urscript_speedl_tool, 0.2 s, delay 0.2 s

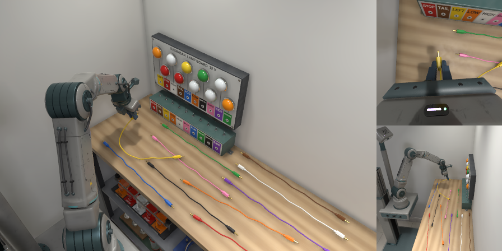R -231 848 981, 17 94 29, 86 0 -50, 12. Base. Camera 960, 1 68 74, 100 -1 0

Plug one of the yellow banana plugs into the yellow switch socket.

speedl(in_tool([0.115, 0.062, 0.168, -0.12, -0.01, 0.32]), a=5)
rq_move(255)
set_base([0.000, 0.000, 0.00])
